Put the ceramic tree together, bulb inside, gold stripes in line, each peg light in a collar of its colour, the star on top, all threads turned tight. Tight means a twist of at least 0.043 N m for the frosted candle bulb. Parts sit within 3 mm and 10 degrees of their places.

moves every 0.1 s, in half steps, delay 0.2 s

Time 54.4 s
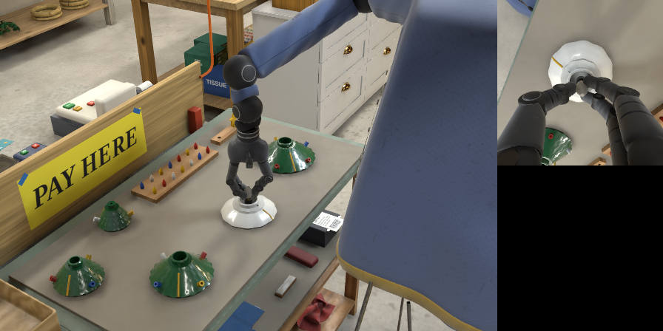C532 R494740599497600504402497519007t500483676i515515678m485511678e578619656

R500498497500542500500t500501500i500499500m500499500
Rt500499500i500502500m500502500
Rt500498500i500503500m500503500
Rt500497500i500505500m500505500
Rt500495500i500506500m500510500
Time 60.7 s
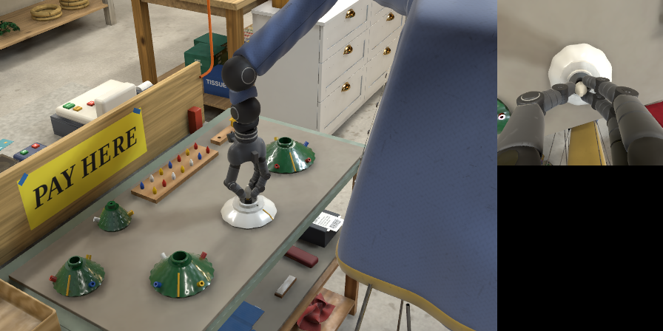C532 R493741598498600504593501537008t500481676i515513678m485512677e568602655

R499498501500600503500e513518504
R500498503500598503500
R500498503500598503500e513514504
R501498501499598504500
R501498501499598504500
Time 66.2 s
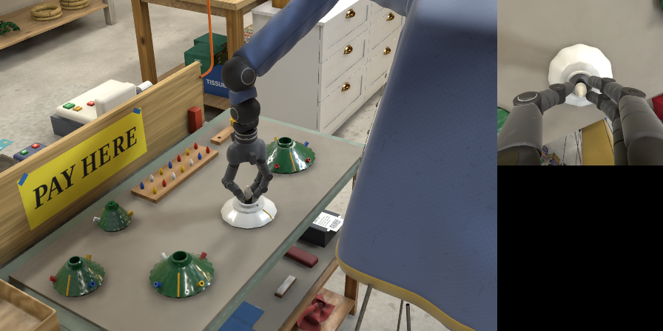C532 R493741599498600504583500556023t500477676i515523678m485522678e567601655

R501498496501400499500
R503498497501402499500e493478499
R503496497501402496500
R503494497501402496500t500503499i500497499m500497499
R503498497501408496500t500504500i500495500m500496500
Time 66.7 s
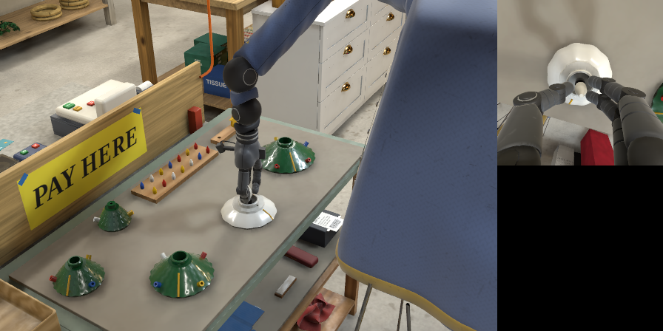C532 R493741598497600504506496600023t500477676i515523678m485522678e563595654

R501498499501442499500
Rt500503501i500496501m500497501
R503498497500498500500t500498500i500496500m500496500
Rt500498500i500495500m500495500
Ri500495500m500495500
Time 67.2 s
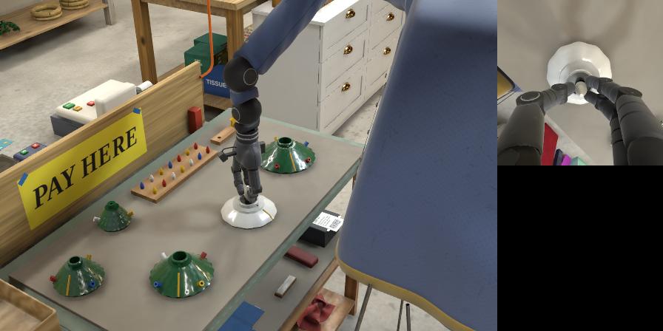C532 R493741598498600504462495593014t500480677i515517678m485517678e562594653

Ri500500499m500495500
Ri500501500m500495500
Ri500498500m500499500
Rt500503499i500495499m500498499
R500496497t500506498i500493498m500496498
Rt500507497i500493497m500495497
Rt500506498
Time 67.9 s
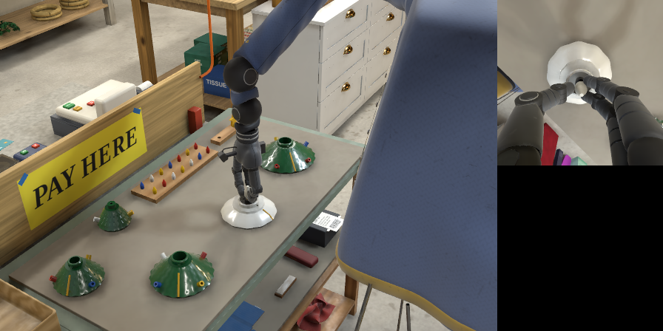C532 R493741599498600504463495593009t500480676i515514678m485511678e562594653

Ri500493497m500495498
Ri500493498
Rm500496499
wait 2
R500496497499540501500e504506501
R499498496500582503500
R499496496500598503500
R497496497499598504500
R497498497499598504500e516522507
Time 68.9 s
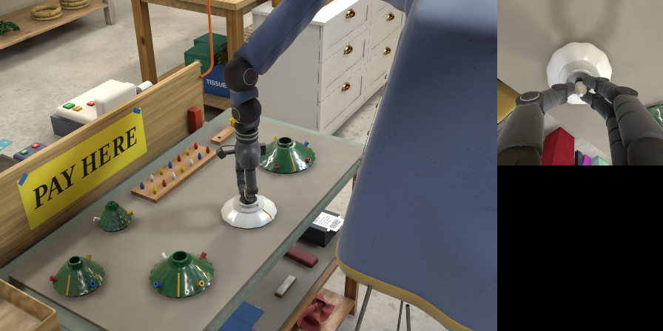C532 R493741598498600504500496600008t500481676i515513678m485511678e564596654

R499496499499598504500
R496498499499600504500
R497498500499600504500e514522503
R497496500500598503500
R497498500500598503500
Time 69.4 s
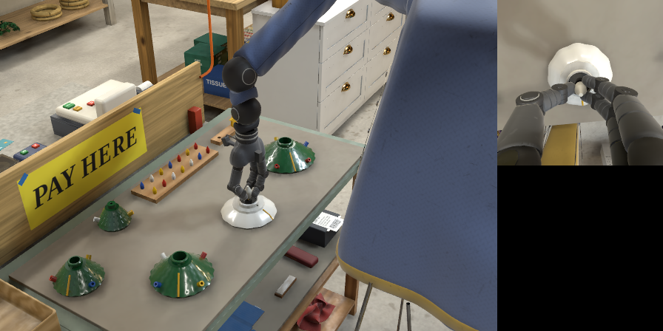C532 R493741598498600504580500560008t500481676i515513678m485511678e567602655

R499498501499598504500e514518503
R499498501499598504500
R499498501499598504500
R500498503499600504500
R500498503500600503500e516518504
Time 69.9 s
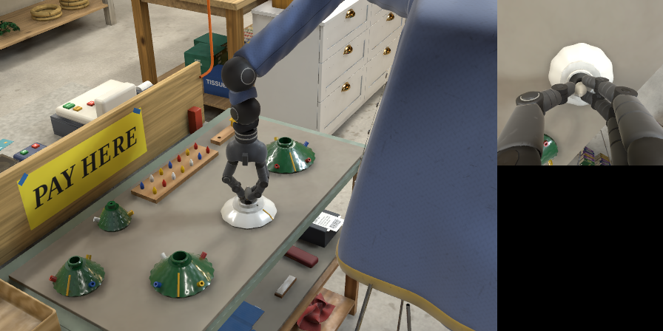C532 R493741599498600503594503465008t500481676i515513678m485511678e570607655

R500498503500598503500
R501498501501598504500m500494498e510514501
R501498501501598504500
R501498501499600504500
R503498500499600504500m500493497e517518503
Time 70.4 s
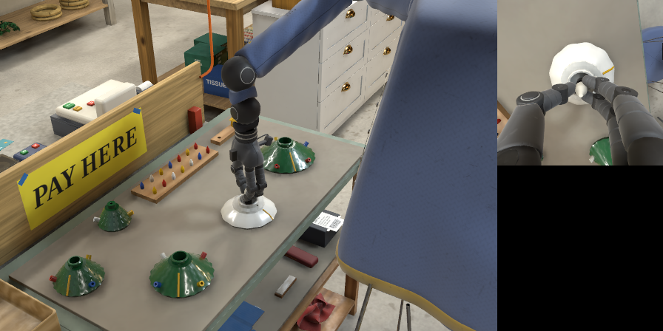C532 R493741599498600504529505404008t500482675i515513678m485512678e572611656

R504498501500598503500
R503498500500598503500e510514501
R503498500500598503500
R503498500499598504500
R503498500499598504500e511514500
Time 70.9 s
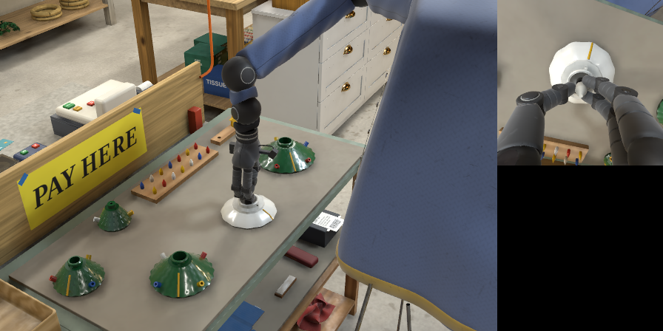C532 R493741599498600504441502419008t500482675i515513678m485512678e575616656

R504498499500596503500
R503498497500594503500
R503498497500594503500e510512501
R503498497499596504500
R503498497499596504500
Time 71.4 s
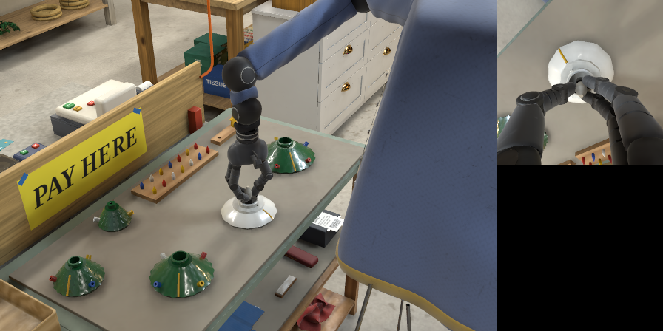C532 R494742599498600504401498486008t500482675i515513678m485512678e577619656

R503498497500594503500e508516500
R503498497500572503500t500502499i500497499m500497499
R501498499500536500500t500500501i500499500m500499500
R501498499500510500500t500499500i500502500m500502500
Rt500497500i500503500m500503500
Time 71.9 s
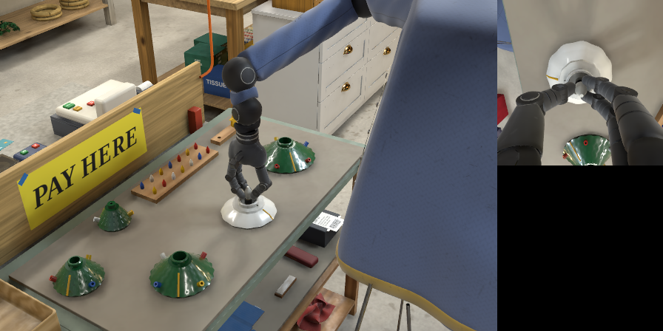C532 R494742599498600504420496560009t500481676i515513678m485512678e578622656

Rt500496500i500504500m500504500
Rt500495500i500508500m500509500
Rt500497500i500508499
Rt500500501i500506500
R501496496501478499500i500502500
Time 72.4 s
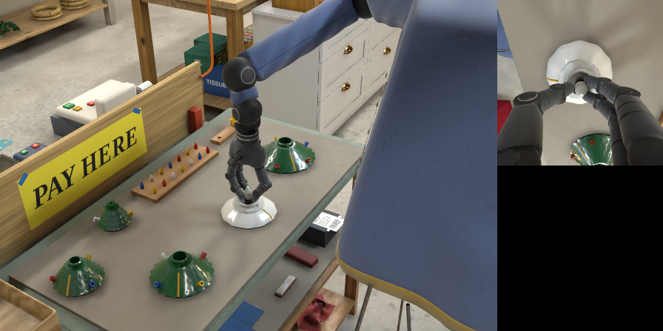C532 R494742599498600504420496560022t500476676i515520678m485520678e578622656

R501496499501440499500e497488500
R501496499501414496500
R501498499501406496500
R501498499503406497500e499488501
R500496500503406497500
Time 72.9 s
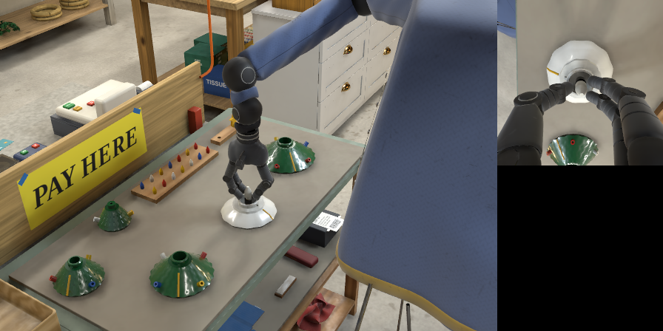C532 R494742599498600504402497518023t500477677i515523678m485522678e577620656

R500496500501406496500
R499498499501404496500e499490501
R499498499501404496500
R499496499501406496500e496484501
R501496499501406496500
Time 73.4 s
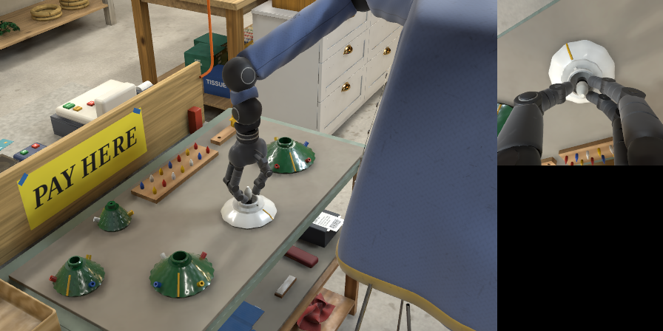C532 R494742599498600504424501435023t500477677i515523678m485522678e575617656

R500496497501404499500e497484500
R499498499501404499500
R499496499501402496500
R500498497501400496500e490482499
R497496497503400497500
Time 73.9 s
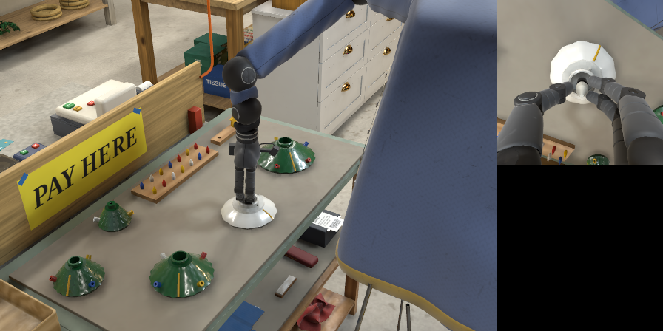C532 R493742600498600504512504401023t500477677i515523678m485522678e573612656

R499496496503402497500
R500498494501402496500
R500498494501400496500t500502499m500499500e494486500
R499496496503400497500t500505498i500497499m500497499
R500496497503414497500t500505500i500495500m500495500e493486499
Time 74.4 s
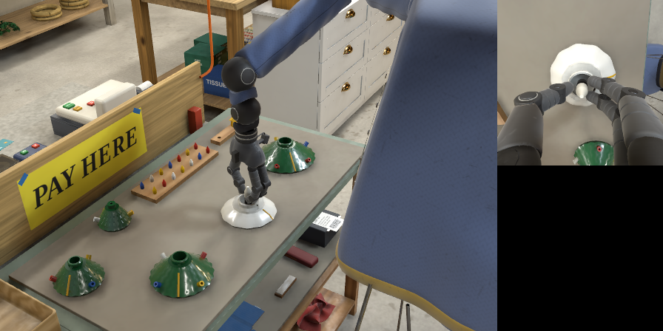C532 R493742599498600504581504442023t500477677i515523678m485522678e570608656

R501498496500450497500
Rt500503501i500496501m500496501
Rt500499500i500496500m500495500
Rt500499500i500495500m500495500
Ri500495500m500500499
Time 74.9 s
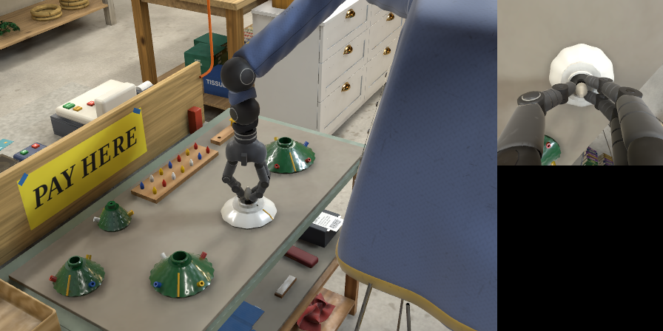C532 R492742599498600504599502489013t500482677i515517678m485517678e569606655

Ri500495500
Ri500495500
Rt500502499i500499499m500498499
Rt500505498i500497498m500495499
Rt500507497i500496497m500493498
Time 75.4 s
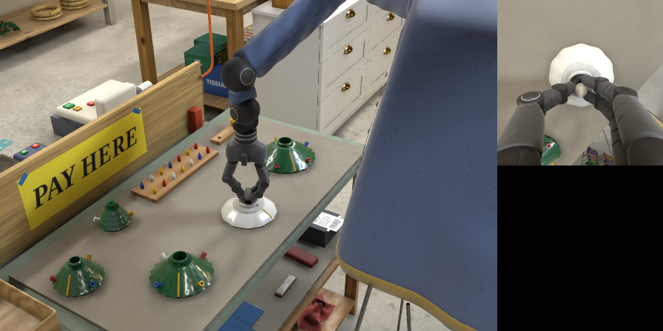C532 R493742599498600504599502488009t500482676i515511677m485515678e569606655

Rt500505498i500496498m500495499
Ri500497499
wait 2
R501496499500540503500
R501496499500580503500e513512504
R501498499499594504500t500505499
R500498500499596504500t500506498i500496499m500494498
R501498499500596503500t500506498m500493498e511516503
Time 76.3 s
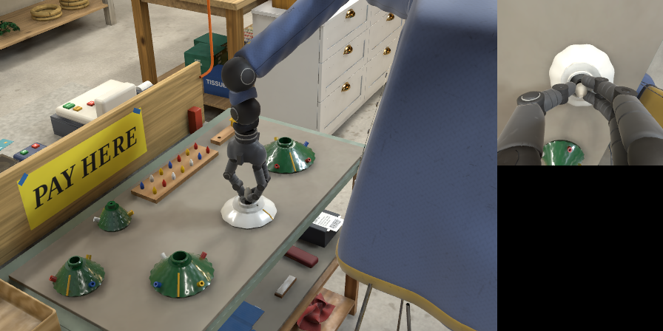C532 R493742599498600504583504445009t500482676i515512678m485515678e571608656

R501498499500596503500i500495498
R501498499499596504500t500506498
R501498499499596504500m500492497e513516501
R501498499499596504500
R500498500500596503500
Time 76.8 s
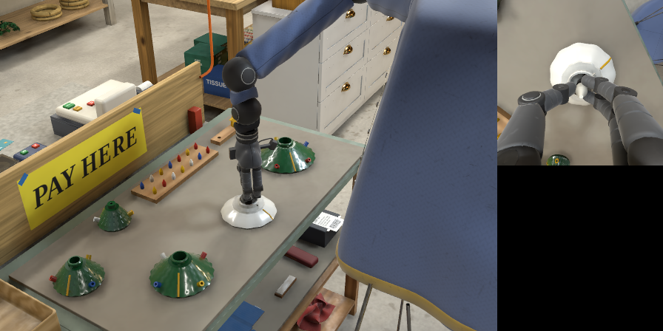C532 R493742599498600504500504400008t500483676i515511678m485515678e573613656

R500498500500596503500e510516501
R501498499499596504500
R500498500499598504500
R500498500499598504500e507512498
R499498499500596503500i500498500m500491497
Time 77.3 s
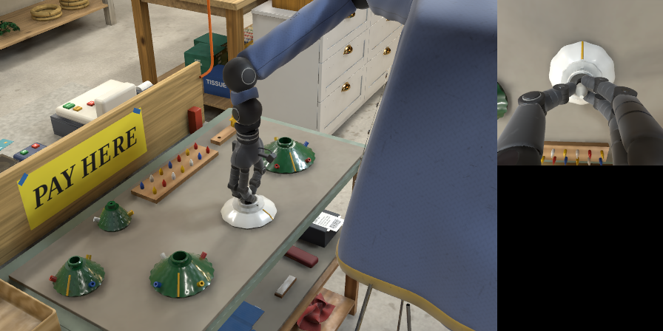C532 R494742599498600504428501431007t500483676i515510677m485516678e576617656

R499496499500596503500
R501496499499598504500t500506498i500502501m500489496
R501498499499598504500e513512501
R501498499500596503500i500505502m500490496
R500498497500596503500i500506502m500489496
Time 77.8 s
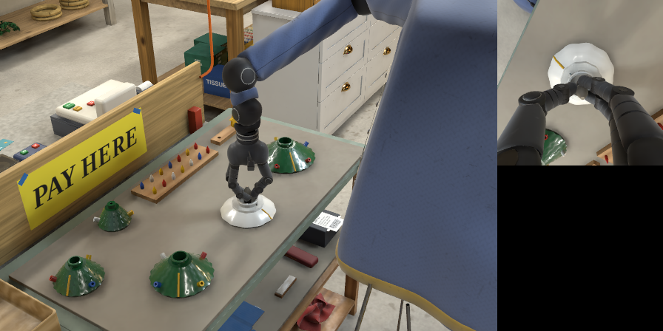C532 R494742599498600504401497513004t500485676i515505676m485518679e577621656

R500498497500582503500t500502499i500505502m500493498
R503498500499546501500t500500499i500501501m500498500e506504500
Rt500498501i500503501m500500499
Rt500497501i500505501m500501500
Rt500496501i500507501m500502500
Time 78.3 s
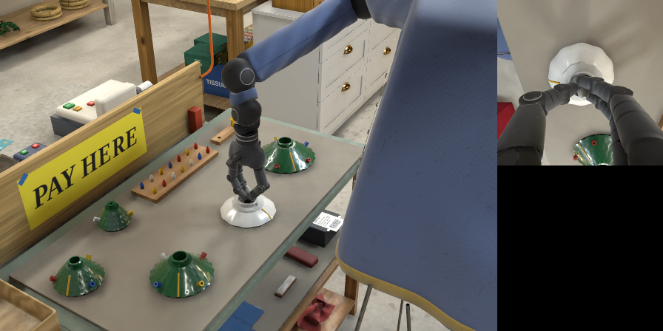C532 R493742598498600504423496564005t500484676i515503675m485520679e577622655

Rt500493500i500513502m500505500
Rt500495500i500520503m500504499
R500496500i500523504m500502498
Ri500521504m500500499
Ri500510502m500498500
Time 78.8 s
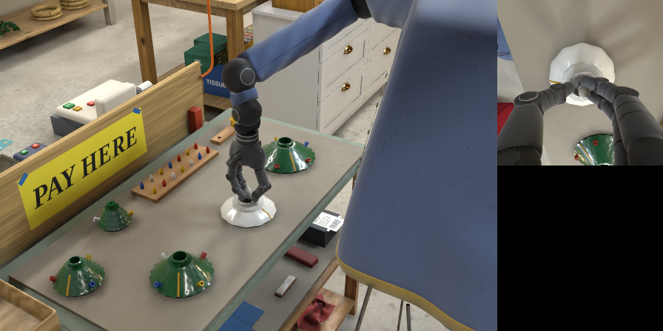C532 R494742599498600504423496564022t500478676i515519677m485525678e578622656

R500498497500484500500t500499500i500499500
R500496497501448499500i500494499m500498500
R501496499503418497500
R501496499503406497500e499488501
R501498499501404496500i500498500
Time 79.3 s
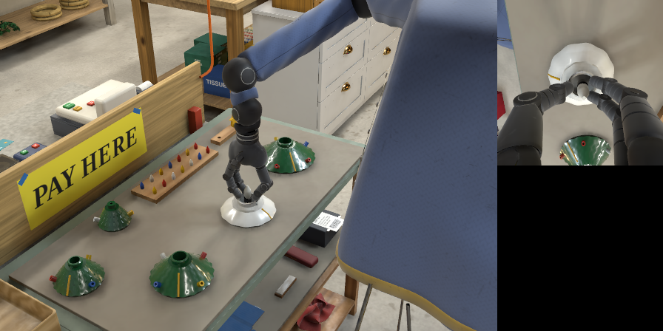C532 R494742599498600504406496534024t500477676i515524678m485523678e577622656

R501498499501404496500e496484501
R500498500503404497500
R500496500503404497500
R501496499501404496500e499488501
R500496497501404496500
